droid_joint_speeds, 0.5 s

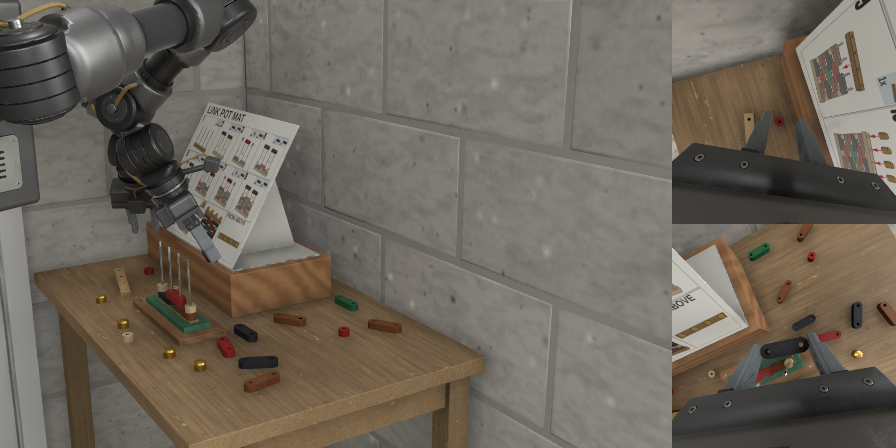R joints 103 -1 -130 116 -73 -18 63, 487 -154 156, 38 -29 -88, -61 -80 0, 64. L joints 89 7 -121 71 -66 -19 12, 659 179 107, 38 27 -88, 57 -82 0, 34. Torso joints 775. Camera -582 -1118 589, 81 53 -26, 54 -84 -1

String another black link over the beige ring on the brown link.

[-0.01, -0.13, 0.08, 0.06, 0.00, -0.09, -0.14, 0.52, 0.00, 0.00, 0.00, 0.00, 0.00, 0.00, 0.00, 0.69, 0.000]
